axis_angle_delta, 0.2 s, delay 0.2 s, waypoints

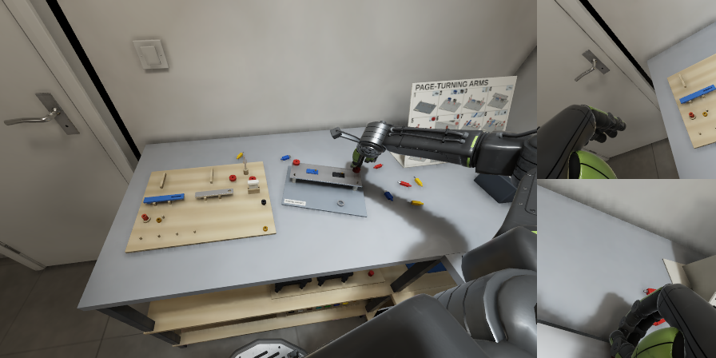R 491 -531 55, 0 0 -100, 65 -76 0, 0, tips 28 50 116, 22 56 123, 5 58 123, -10 43 56, -22 42 51. L 380 271 375, 0 0 -100, -100 0 0, 96, tips 15 12 123, 21 -106 124, 4 -106 125, -13 -107 122, -28 -104 102. Base. Head -23 46. Camera 98 -33 571, 64 -27 -72, -39 -92 0

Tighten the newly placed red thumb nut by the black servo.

right position: -0.3 0.3 0.1; rotation: 0.15 0.12 0.98 0.7; gripper: 0.1; thumb: -1.0 0.1 0.2; index: 0.0 -0.8 -0.1; middle: 0.1 -0.8 -0.2; ring: 0.0 0.0 0.0; little: 0.1 -0.2 0.2
left position: -0.2 0.0 0.1; rotation: -0.42 -0.91 0.02 0.2
base: 0.0 0.0 0.0
